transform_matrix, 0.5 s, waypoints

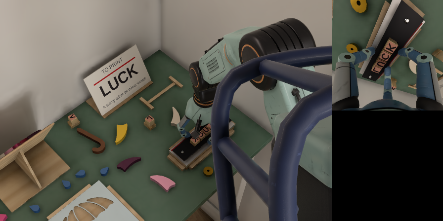R 454 -126 39, 1 1 -100, 100 6 1, 57, tips 0 -40 147, 30 18 146, -30 18 146. Camera -45 441 1152, 45 -39 -80, -65 -76 1
matrix: -0.063 0.998 0.011 0.454 0.998 0.063 0.010 -0.126 0.009 0.011 -1.000 0.039; gripper: 0.057; thumb: 0.000 -0.040 0.147; index: 0.030 0.018 0.146; middle: -0.030 0.018 0.146

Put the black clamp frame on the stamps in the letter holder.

gripper: 0.067; thumb: 0.000 -0.045 0.147; index: 0.035 0.020 0.146; middle: -0.035 0.020 0.146
